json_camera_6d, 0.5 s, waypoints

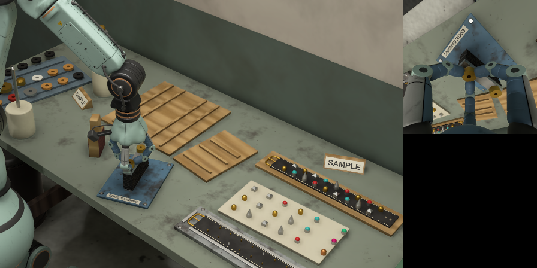R -180 79 1694, -3 81 58, 11 -58 81, 18, tips 0 -18 132, 14 9 132, -14 8 131. Base. Camera 1133, 2 -81 -58
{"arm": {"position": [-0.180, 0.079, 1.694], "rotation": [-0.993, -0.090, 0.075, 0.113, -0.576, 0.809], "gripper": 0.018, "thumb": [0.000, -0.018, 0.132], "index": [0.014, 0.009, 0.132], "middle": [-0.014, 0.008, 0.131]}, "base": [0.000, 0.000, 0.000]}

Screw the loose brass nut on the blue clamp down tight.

{"arm": {"position": [-0.180, 0.079, 1.694], "rotation": [-0.343, -0.555, 0.758, 0.939, -0.175, 0.296], "gripper": 0.004, "thumb": [0.000, -0.012, 0.128], "index": [0.006, 0.004, 0.126], "middle": [-0.006, 0.003, 0.126]}, "base": [0.000, 0.000, 0.000]}
